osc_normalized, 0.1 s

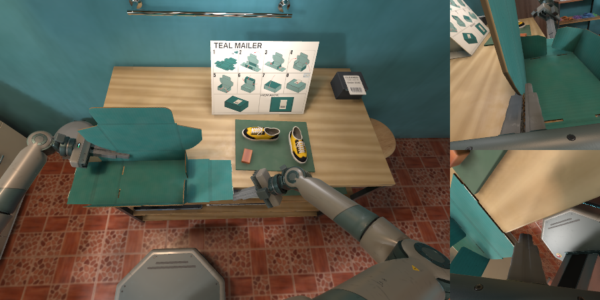R 419 -306 -12, 0 71 -71, -70 -50 -50, 0. L 570 104 56, 0 -94 -35, -100 0 1, 2. Base. Camera 190 -222 830, 45 -5 -89, -3 -100 4

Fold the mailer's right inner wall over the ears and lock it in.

[0.001, 0.018, 0.084, 0.000, 0.000, 0.000, 1.00, 0.000, 0.000, 0.000, 0.000, 0.000, 0.000, 0.98, 0.000, 0.000, 0.000]
